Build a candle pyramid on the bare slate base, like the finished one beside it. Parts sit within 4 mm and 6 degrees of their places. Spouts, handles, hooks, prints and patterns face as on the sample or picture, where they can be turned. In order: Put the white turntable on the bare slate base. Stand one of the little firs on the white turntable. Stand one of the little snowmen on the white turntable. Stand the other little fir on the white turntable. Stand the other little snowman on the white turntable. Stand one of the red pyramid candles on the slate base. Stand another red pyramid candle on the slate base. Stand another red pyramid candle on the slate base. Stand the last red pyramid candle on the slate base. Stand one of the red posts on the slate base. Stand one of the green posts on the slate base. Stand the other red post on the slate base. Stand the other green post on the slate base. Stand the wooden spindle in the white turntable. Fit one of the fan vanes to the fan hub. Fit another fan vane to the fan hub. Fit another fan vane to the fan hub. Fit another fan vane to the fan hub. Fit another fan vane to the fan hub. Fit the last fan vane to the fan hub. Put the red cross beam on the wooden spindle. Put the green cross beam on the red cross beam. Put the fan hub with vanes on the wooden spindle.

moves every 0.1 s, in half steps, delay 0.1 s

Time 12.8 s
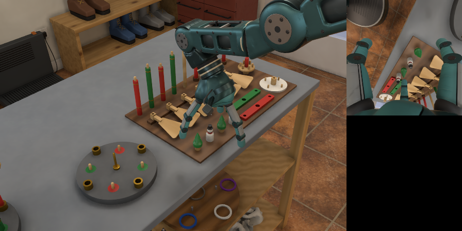C537 R514652431500600500430500572148t500416653i573542653m427542653e544569399

hold
R501500503502504501500t500506500i495497500m505497500
R502500510504508500500t500512500i490494500m510494500
R506498519506516501500t500511500i490494500m510494500
R507496529511524501500t500509500i491495500m509495500
R509496534512530502500t500506500i491495500m509495500
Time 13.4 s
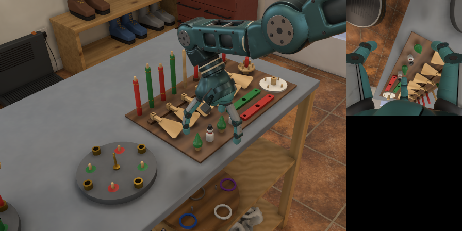C537 R515652434500600504437497578128t500428653i562536653m438536653e545570399

R512492538514532503500t500505500i491495500m509495500
R514492537514534503500t500505500i491495500m509495500
R516492533512534502500t500507500i491495500m509495500
R517490532512534502500t500508500i491495500m509495500
R517490532512534502500t500508500i490494500m510494500
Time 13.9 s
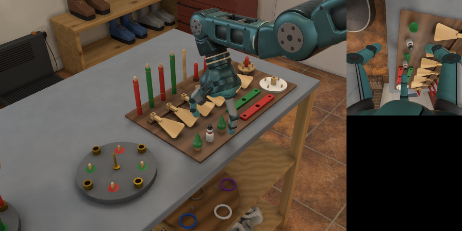C537 R519650444501599516463485592101t500437653i549529653m451529653e551574400

R520488531512534504500t500508500i490494500m510494500
R522488527510534503500t500508500i490494500m510494500
R525486525508534502500t500508500i490494500m510494500
R525486522508534502500t500509500i489494500m511494500
R526486520507536504500t500512500i489494500m511494500
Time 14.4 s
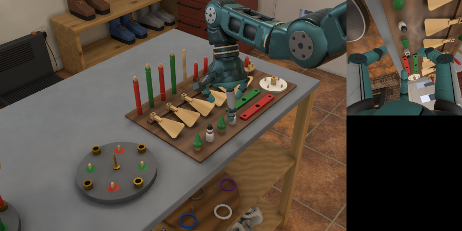C537 R525646451506597524495476597070t500450653i535520653m465520653e557578400

R526486520507536504500t500512500i490494500m510494500
R527484517507534504500t500513499i495497499m505497499
R528484515507534504500t500513499i496498499m504498499
R530484511505536503500t500504499i494496498m506496498
R528482510504536505500t500510496i483490493m517490493
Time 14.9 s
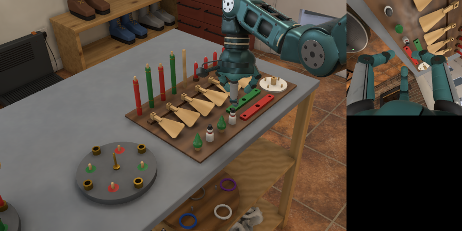C537 R533642456511595528527470591041t500469652i524514652m476514652e563583399

R528482508504534505500t500503500i500500501m500500501
R529482504502534505500t500506499i496498498m504498498
R529482502502536505500t500512497i490494495m510494495
R530482500502536505500t500499502i506503502m494503502
R529482497501536507500
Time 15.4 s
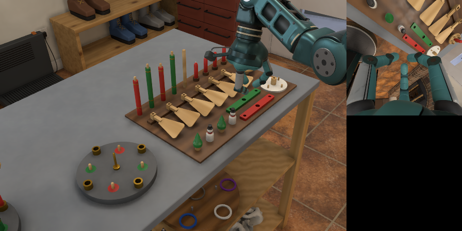C537 R540638457515595526554470578020t500477650i514508649m486508649e569586397

R530482495499534506500t500493503
R529480493499534506500
R528480490498534508500
R527480487498536508500
R528478485496536507500
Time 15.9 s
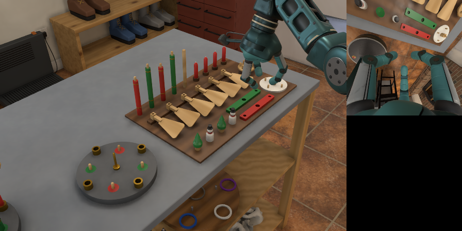C537 R547632456516597520579475556036t500474653i523513653m477513653e574590395

R527478483495534509500
R525478482495534509500
R523478478495534509500
R522476475494534511500
R521476473493534512500
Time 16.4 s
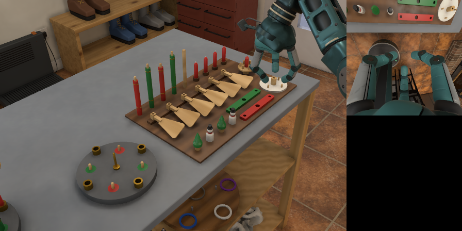C537 R555626450513599511596485525036t500474653i523513653m477513653e580594391

R520474470493534512500
R519474469493532512500
R517474468492530511500
R512480473493526510500
R508486481494518508500
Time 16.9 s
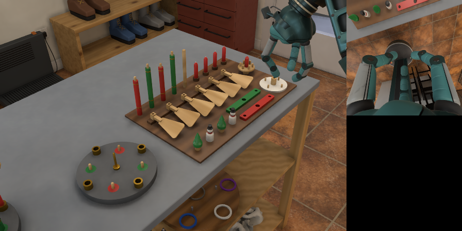C537 R559619441503600502600497496036t500474653i523513653m477513653e585597386

R504492488497510505500
hold
hold
hold
B500500498
B500500492
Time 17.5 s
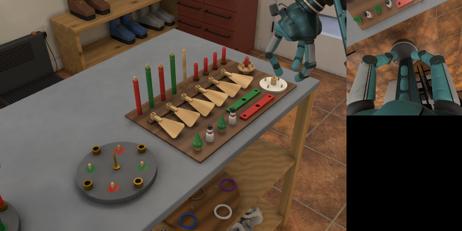C537 R560617439500600500599500490036t500474653i523513653m477513653e586598384

B500500483
B500500475
B500500467
R502500501 B500500460
B500500453
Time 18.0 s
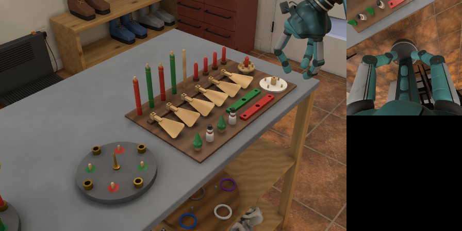C537 R568617442500600500599500483036t500474653i523513653m477513653e590598386

B500500446
B500500440
R502498501 B500500435
B500500430
B500500425
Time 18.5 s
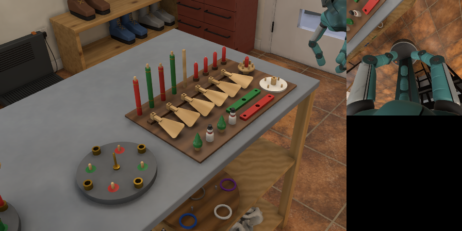C537 R591617448500600500593500463036t500474653i523513653m477513653e601598388

R501500498 B500500422
B500500419
B500500418
R500500500 B500500417
B500500416
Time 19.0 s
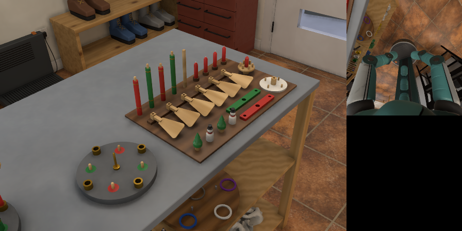C537 R626617447500600500578500438036t500474653i523513653m477513653e618598387

B500500416
B500500418
B500500420
B500500423
B500500426
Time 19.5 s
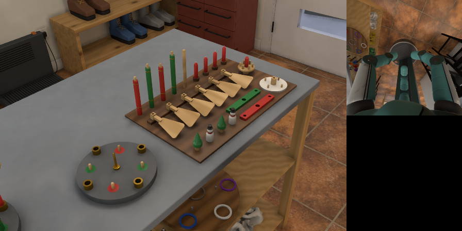C537 R660617436500600500555500417036t500474653i523513653m477513653e634598381

B500500431
B500500436
B500500442
B500500449
B500500456
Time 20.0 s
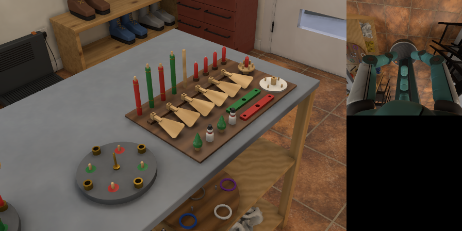C537 R684617419500600500533500405036t500474653i523513653m477513653e645598372

R497500501 B500500463
B500500470
R499500502 B500500478
B500500486
R499500502
